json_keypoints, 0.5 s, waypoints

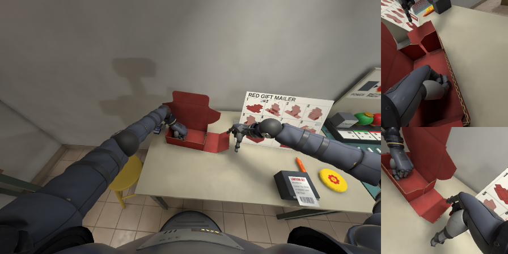R 491 -214 897, -11 21 -97, 98 16 -8, 71, tips 15 -12 123, 15 104 124, 7 44 74, -10 40 66, -22 39 59. L 568 68 770, -20 12 -97, 12 99 10, 0, tips 35 -66 99, 21 -42 64, 5 -40 64, -10 -37 59, -22 -37 55. Base. Head 0 50. Camera 121 0 1443, 65 0 -76, 0 -100 0
{"right": {"points": [504.5, -238.7, 1014.1, 446.8, -221.1, 900.9, 536.0, -206.5, 894.0], "thumb": [15.1, -11.9, 123.1], "index": [15.4, 103.6, 124.5], "middle": [6.5, 44.0, 73.8], "ring": [-9.9, 40.3, 66.0], "little": [-21.5, 39.0, 59.1]}, "left": {"points": [592.3, 52.9, 886.4, 569.4, 77.7, 770.8, 567.0, 58.0, 768.8], "thumb": [34.7, -65.8, 98.9], "index": [20.8, -41.8, 63.7], "middle": [5.0, -40.2, 64.5], "ring": [-9.8, -37.4, 58.8], "little": [-22.0, -37.3, 54.7]}, "base": [0.0, 0.0, 0.000], "head": [0.002, 0.874]}

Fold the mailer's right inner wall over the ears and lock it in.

{"right": {"points": [506.9, -288.5, 987.8, 447.1, -239.2, 885.5, 535.9, -248.4, 869.4], "thumb": [15.1, -12.0, 123.2], "index": [15.4, 105.7, 124.3], "middle": [6.5, 44.0, 73.9], "ring": [-9.9, 40.5, 66.1], "little": [-21.5, 38.9, 59.1]}, "left": {"points": [589.1, 54.8, 866.0, 567.0, 83.6, 751.2, 564.6, 63.9, 748.5], "thumb": [29.3, -46.6, 116.9], "index": [20.9, -41.7, 63.7], "middle": [5.3, -40.1, 64.4], "ring": [-9.7, -37.7, 59.6], "little": [-21.3, -37.6, 54.7]}, "head": [0.003, 0.872]}
